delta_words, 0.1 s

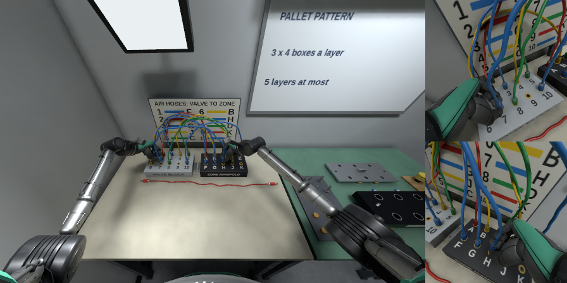R 58 527 486, -38 92 -2, -8 -1 100, 7, tips 14 33 124, 25 56 126, 6 55 125, -10 43 56, -22 42 51. L -272 527 485, 37 93 -2, -8 1 -100, 7, tips 14 -35 124, 24 -58 126, 6 -55 124, -10 -43 56, -22 -42 51. Base. Head 0 40. Camera 616, 0 65 76, 100 0 0

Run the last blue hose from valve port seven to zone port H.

R down 3 near 1 tipnear 1 close 7t502513496i498492497m500496498r500499500l500500500 L down 3 near 1 tipnear 1 close 7t501490497i498506498m500503498r500500499l500500500 B500500500
